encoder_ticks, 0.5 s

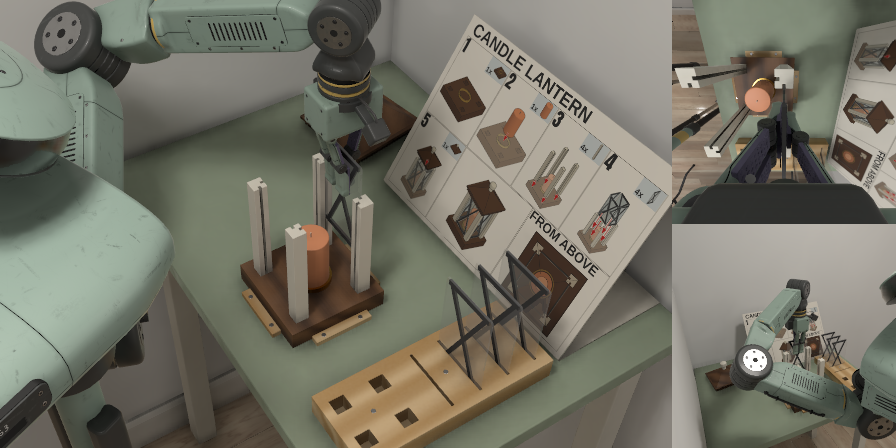R joints -46 112 62 113 57 105 37, 583 -111 1004, 0 0 -100, 91 -40 0, 2. Torso joints 567. Base. Camera -184 -612 1855, 58 39 -72, 56 -83 0
1520,3327,2748,3332,2702,3244,2473,2,567,0,0,2048

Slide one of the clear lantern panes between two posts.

1510,3283,2800,3397,2754,3194,2457,0,567,0,0,2048
